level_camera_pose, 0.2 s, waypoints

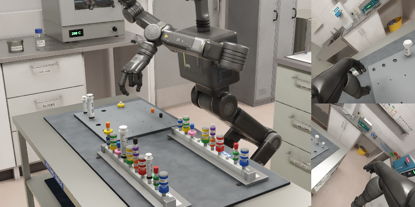R -271 261 2210, 0 100 0, -87 0 -50, 96, tips 15 -12 123, 21 106 124, 4 106 125, -13 107 122, -28 104 102. L -101 498 1567, -1 100 0, 75 1 66, 42, tips 15 -18 124, 24 -75 125, 6 -76 125, -10 -40 66, -21 -39 60. Base. Camera 1534, -1 33 94, 100 2 0
R432565803500600500413500450096t500500500i500500500m500500500r500500500l500500500 L475624642499600500575501566042t500500500i500500500m500500500r500500500l500500500 B500500500

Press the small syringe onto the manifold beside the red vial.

L464625651499600500571501571042
